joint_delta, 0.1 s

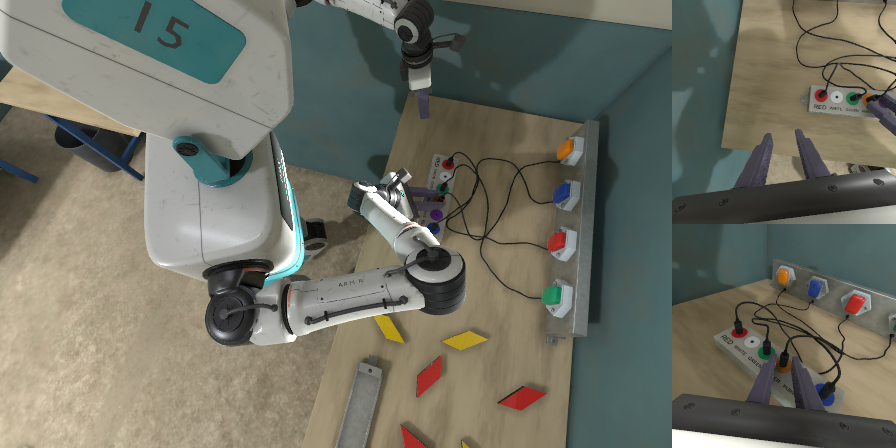R joints 97 5 -126 113 -151 82 -53, 514 -4 61, 82 4 -57, 5 -100 0, 26. L joints 104 50 -99 99 91 -78 35, 536 235 155, 25 -6 -97, -26 -97 0, 40. Torso joints 329. Base. Camera 234 -310 861, -1 35 -94, 98 -20 -8

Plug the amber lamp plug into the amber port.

R523513527533551501483500 B500500500
